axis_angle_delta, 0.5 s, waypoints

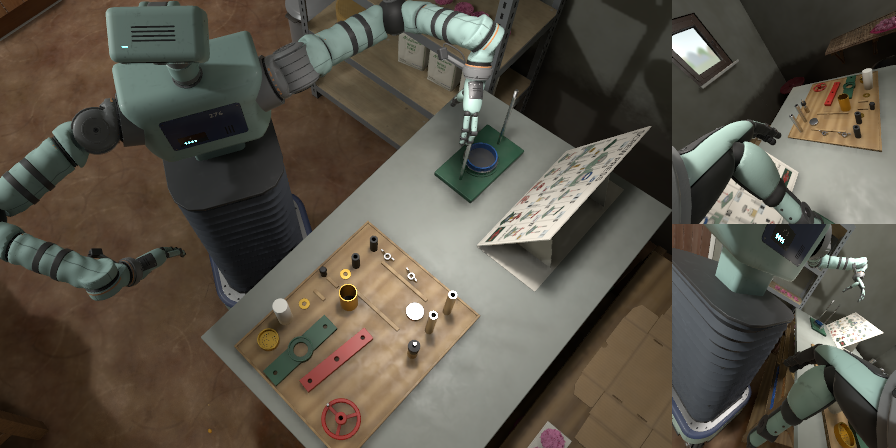R 311 -199 177, -27 0 -96, -25 97 7, 81, tips 13 -10 103, 18 89 104, 3 90 105. L 257 575 337, -3 -23 -97, -99 16 0, 81, tips 12 17 100, 18 -96 101, 3 -96 102. Base. Camera 976 129 1447, -44 8 -89, 28 96 -6

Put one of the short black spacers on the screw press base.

right position: 0.0 0.0 0.0
left position: 2.3 -7.4 -5.1; rotation: -0.51 0.12 -0.85 7.7; gripper: 6.3; thumb: 0.0 -1.7 0.4; index: 0.0 2.2 0.5; middle: 0.0 2.3 0.4
base: 0.0 0.0 0.0
